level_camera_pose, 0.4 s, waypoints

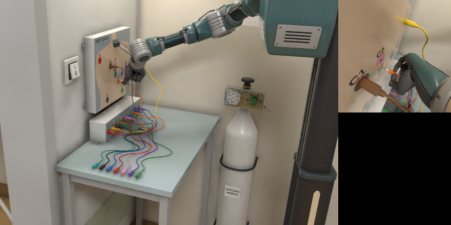R -163 476 1557, -40 91 9, 21 -1 98, 0, tips 19 35 107, 20 55 108, 7 45 62, -10 43 56, -22 42 51. Base. Camera 656, 2 36 93, 100 -4 0
R459619639460591509521499598000t500500500i500500500m500500500r500500500l500500500 B500500500

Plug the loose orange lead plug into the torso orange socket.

Rt501507497i501492495
